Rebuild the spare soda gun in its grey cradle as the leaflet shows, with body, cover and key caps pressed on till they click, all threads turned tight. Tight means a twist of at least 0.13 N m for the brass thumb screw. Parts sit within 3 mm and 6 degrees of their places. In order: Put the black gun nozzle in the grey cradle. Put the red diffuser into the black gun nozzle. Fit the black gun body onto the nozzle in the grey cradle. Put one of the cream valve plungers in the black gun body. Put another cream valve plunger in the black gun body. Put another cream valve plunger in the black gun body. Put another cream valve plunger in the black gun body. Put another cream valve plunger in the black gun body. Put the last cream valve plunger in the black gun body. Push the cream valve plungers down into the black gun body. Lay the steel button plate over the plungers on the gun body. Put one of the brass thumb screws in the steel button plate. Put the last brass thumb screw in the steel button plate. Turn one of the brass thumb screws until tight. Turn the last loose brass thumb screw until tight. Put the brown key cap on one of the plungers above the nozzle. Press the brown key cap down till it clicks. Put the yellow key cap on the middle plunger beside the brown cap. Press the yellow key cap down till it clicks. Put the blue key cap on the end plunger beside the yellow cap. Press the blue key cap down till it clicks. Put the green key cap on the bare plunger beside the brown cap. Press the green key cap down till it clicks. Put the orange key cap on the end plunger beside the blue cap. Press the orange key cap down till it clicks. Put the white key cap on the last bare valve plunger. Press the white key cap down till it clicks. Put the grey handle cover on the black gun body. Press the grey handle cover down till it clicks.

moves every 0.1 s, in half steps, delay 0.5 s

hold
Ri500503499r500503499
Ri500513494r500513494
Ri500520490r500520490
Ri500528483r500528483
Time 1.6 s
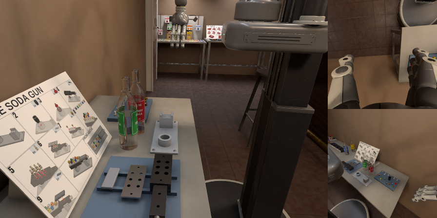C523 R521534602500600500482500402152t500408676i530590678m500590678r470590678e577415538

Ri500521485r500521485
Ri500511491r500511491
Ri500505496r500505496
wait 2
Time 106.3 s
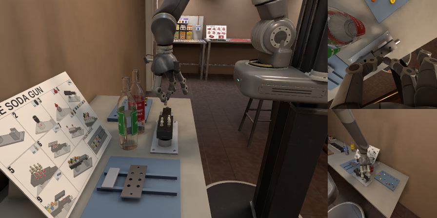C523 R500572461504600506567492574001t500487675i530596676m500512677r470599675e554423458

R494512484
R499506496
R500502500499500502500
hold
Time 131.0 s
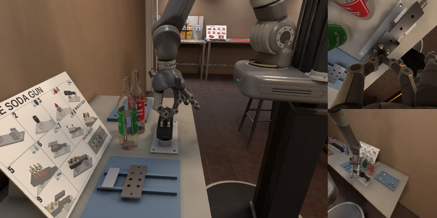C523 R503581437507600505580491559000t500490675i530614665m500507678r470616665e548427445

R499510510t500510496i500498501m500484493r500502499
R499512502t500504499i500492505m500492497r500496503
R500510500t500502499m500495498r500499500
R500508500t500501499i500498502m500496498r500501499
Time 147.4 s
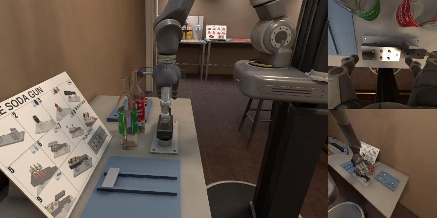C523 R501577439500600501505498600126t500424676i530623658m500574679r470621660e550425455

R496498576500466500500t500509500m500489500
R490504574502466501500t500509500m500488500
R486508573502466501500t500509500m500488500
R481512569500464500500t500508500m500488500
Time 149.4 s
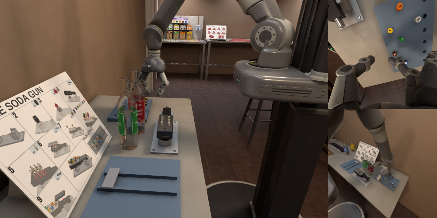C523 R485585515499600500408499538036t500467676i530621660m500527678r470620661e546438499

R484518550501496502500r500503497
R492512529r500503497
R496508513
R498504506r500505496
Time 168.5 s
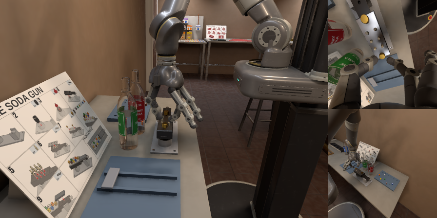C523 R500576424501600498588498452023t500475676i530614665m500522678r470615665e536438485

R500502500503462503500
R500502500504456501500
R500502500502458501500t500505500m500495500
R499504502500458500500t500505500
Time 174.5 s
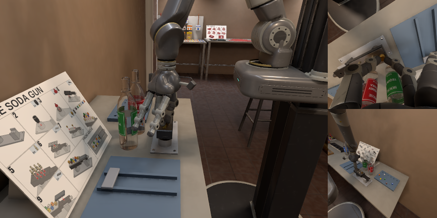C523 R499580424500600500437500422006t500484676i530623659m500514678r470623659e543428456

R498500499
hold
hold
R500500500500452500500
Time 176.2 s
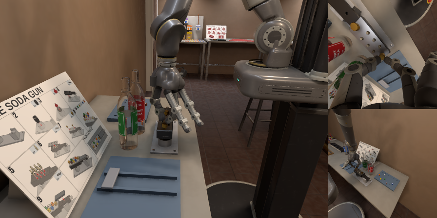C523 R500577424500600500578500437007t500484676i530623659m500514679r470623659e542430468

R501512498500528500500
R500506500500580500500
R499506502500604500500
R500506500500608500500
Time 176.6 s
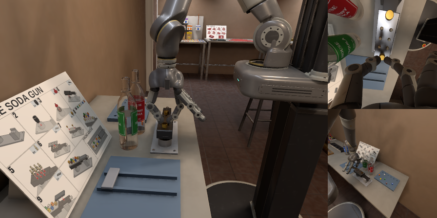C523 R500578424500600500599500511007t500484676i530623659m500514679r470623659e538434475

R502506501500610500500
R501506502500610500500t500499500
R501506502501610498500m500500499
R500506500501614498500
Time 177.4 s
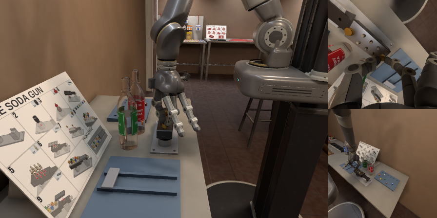C523 R500580424500600500551500414007t500484676i530623659m500514678r470623659e540431466

R500500500500594500500i500498502r500498502
R501488502500548500500i500498502r500498502
R501484502i500498502r500498502
Rt500497502i500504496m500502502r500504496
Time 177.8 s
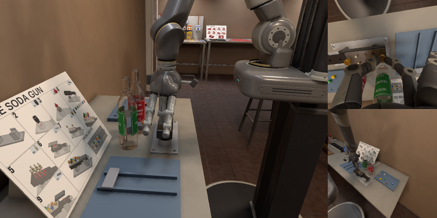C523 R500580424500600500467500406008t500484676i530623659m500515677r470623659e543429458

Rt500496502
hold
Ri500502498r500502498
R500498500500478500500m500501500
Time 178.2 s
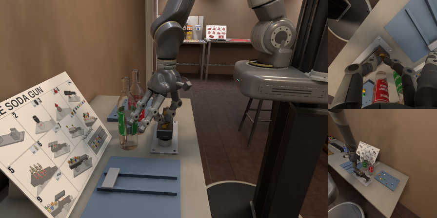C523 R499579424500600500424500436002t500487674i530621660m500512676r470621660e546427453

R500498500500432500500
R500500500500400500500
R500500500500390500500
R500500500500388500500
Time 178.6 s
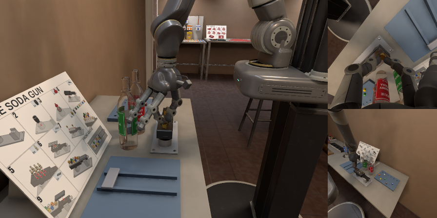C523 R500578424500600500423500436005t500484676i530624657m500513678r470624657e546427453

R500500500500388500500
R500500500500390500500
R499500502500392500500
R499500502500392500500
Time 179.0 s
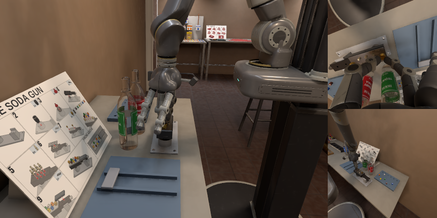C523 R500577424500600500469500405006t500484676i530625657m500514678r470625657e545427457

R500500500500392500500
R500502500500394500500
R500504500500394500500
R500508500500404500500
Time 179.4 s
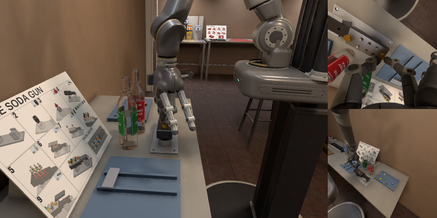C523 R500577424500600500543500410007t500484676i530625657m500514678r470625657e543429464

R500514500500444500500
R501516498500494500500
R501510498500550500500
R500506500500592500500e505492474
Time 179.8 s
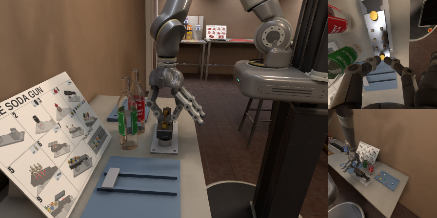C523 R500578424500600500598500482007t500484676i530625657m500514678r470625657e540432472

R500506500500608500500
R499506502500610500500
R502506501500610500500
R501506502501610498500m500501501
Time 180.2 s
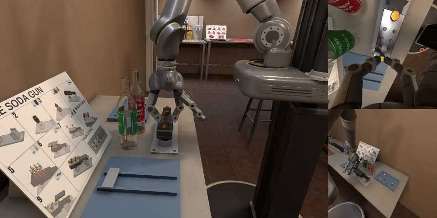C523 R500580424500600500600500510006t500484676i530625657m500514677r470625657e537435475

R499506502501612498500
R500506500500616500500
R500506500500614500500
R499506502500614500500
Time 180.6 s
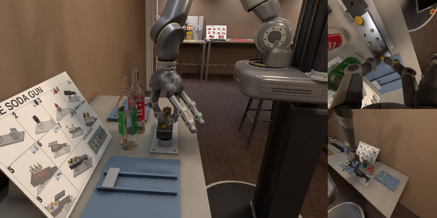C523 R499580424499600500576500435006t500484676i530625657m500514677r470625657e539432469

R501506502500616500500t500499500
R502504501500612500500m500501502
R502496501500576500500
R499486502500530500500t500499501
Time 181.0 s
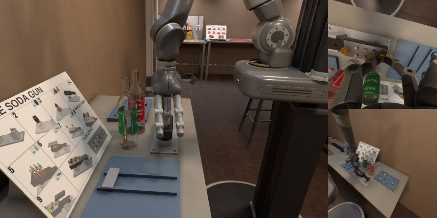C523 R500580424500600500501500400007t500484676i530625657m500514678r470625657e542429461

R499486502m500499500
Rt500501500m500499499
Rt500501500
hold
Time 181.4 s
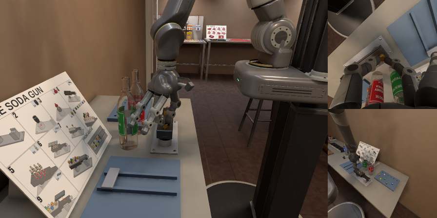C523 R500580424500600500427500431008t500483676i530625657m500515678r470625657e544428454

R500500500500498500500
R500500500500462500500
R500498500500414500500
R499498502500392500500
R502500501500388500500
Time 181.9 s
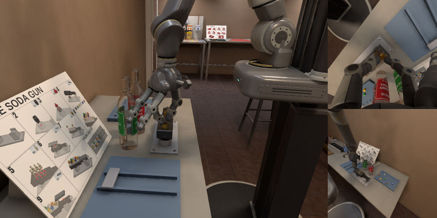C523 R500578424500600500423500436008t500483676i530625657m500514679r470625657e546427453

R500502500500388500500
R500500500500388500500
R500500500500390500500
R500500500500392500500
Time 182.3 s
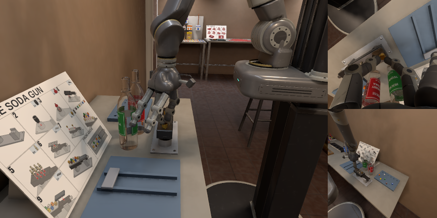C523 R499577424500600500448500415007t500484676i530625657m500514679r470625657e546427456

R498500499500394500500
R500500500500394500500
R500502500500394500500
R502506501500394500500
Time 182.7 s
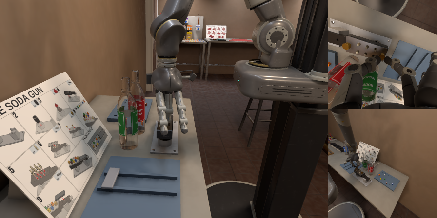C523 R500578424500600500521500402007t500484676i530625657m500514679r470625657e543429463

R500510500500418500500
R500516500500462500500
R500514500500518500500
R500506500500570500500
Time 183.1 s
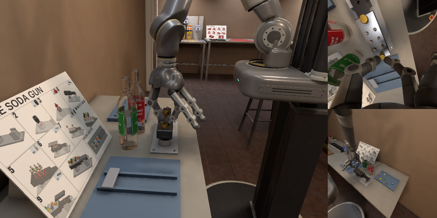C523 R499577424500600500592500461007t500484676i530625657m500514679r470625657e540431470

R500506500500600500500
R500506500500610500500
R501504502500612500500
R501504502500610500500
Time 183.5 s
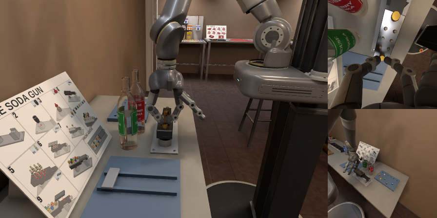C523 R500580424500600500598500518007t500484676i530625657m500514678r470625657e537435475

R500506500500610500500m500499500
R502506501501612498500
R502504501501614498500
R501506502500616500500
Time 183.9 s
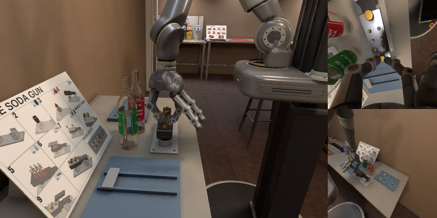C523 R499580424500600500589500454007t500484676i530625657m500514678r470625657e539432469

R502506501500616500500
R502504501500614500500
R500502500500600500500
R502492501500558500500t500500499
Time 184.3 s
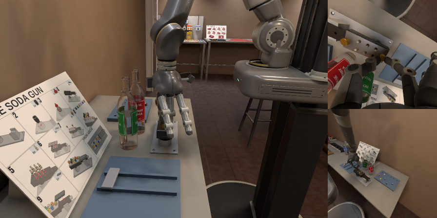C523 R499580424500600500525500403007t500484676i530625657m500514678r470625657e541430461

R502486501
R502488501
Rt500500501
Rt500500501
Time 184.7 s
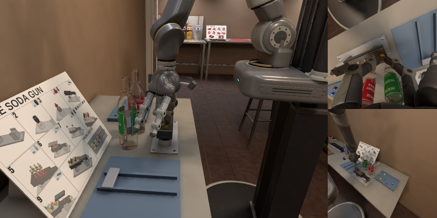C523 R499580424500600500442500419007t500484676i530625657m500514678r470625657e544428454

hold
R498500499500486500500
R500500500500442500500
R499500502500404500500
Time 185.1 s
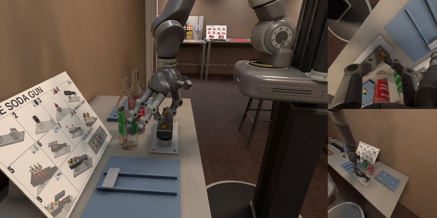C523 R500578424500600500423500436006t500484675i530625657m500514678r470625657e547427452

R499498502500390500500
R500500500500388500500
R500500500500388500500
R500500500500388500500
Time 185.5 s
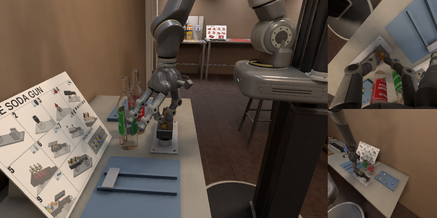C523 R500578424500600500431500428006t500484676i530625657m500514678r470625657e547427453

R500500500500388500500
R500500500500390500500
R500500500500392500500
R500502500500392500500e482518541
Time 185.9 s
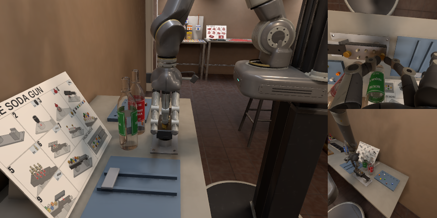C523 R500578424500600500497500400006t500484676i530625657m500514678r470625657e544428459

R500504500500394500500
R499508502500402500500
R500512500500440500500
R500514500500488500500
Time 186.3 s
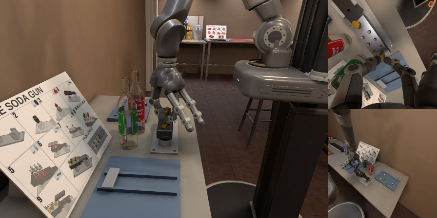C523 R500577424499600500575500434006t500484676i530625657m500514678r470625657e542430467

R500510500500544500500
R500506500500590500500m500501501
R500506500500608500500
R500506500500610500500
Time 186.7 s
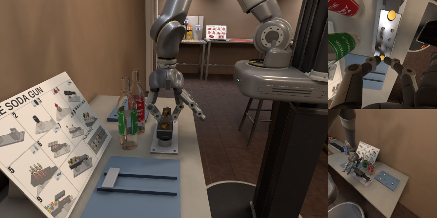C523 R500579424500600500599500514006t500484676i530625657m500514678r470625657e538434475

R499506502500612500500m500502501
R499506502501614498500
R500506500501614498500
R499506502500616500500
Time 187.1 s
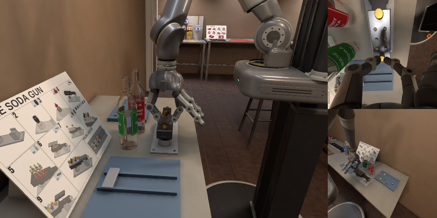C523 R500580424500600500596500473006t500484676i530625657m500513677r470625657e538433472

R501506502500616500500t500499500m500502502
R502506501500614500500
R500506500500614500500
R502506501500612500500
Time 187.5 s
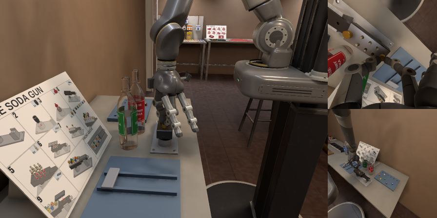C523 R500580424500600500553500415006t500484676i530625657m500513677r470625657e540431465

R501498502500576500500
R501488502500530500500m500503502
R499488502
Rm500500499
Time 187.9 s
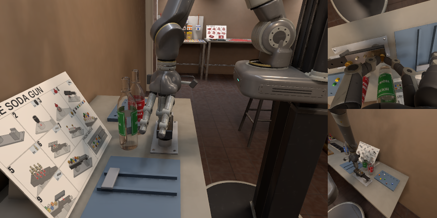C523 R499580424500600500469500405006t500484676i530625657m500514678r470625657e543428457

R500498500m500499499
hold
R500498500500498500500m500499500
R500498500500462500500
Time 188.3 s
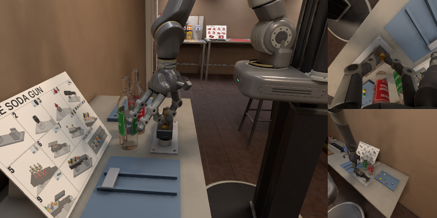C523 R500578424499600500423499436009t500483676i530625657m500516679r470625657e546427453

R500500500500416500500
R500500500500392500500
R500500500500388500500
R500500500500388500500
R500500500500388500500
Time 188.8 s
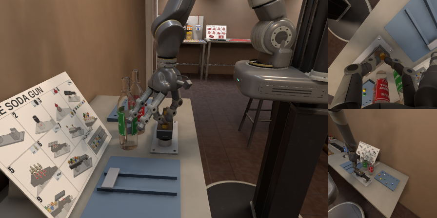C523 R500578424500600500424500435008t500483676i530625657m500515678r470625657e547427453

R500500500500388500500
R500500500502390501500
R498500499500390500500
R500502500500392500500
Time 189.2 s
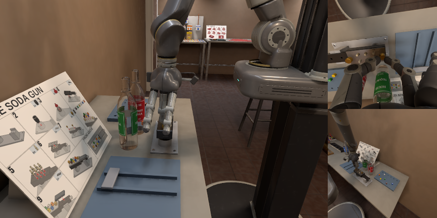C523 R500578424500600500489500401008t500483676i530625657m500514678r470625657e545428459

R499504502500394500500
R502506501500394500500
R500510500500422500500
R500514500500468500500
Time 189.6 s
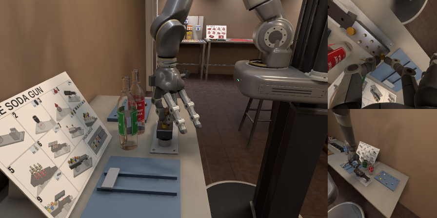C523 R500578424500600500561500421008t500483676i530625657m500514678r470625657e542430466

R501512498500524500500
R500506500500574500500t500501500
R500506500500602500500
R500506500500610500500
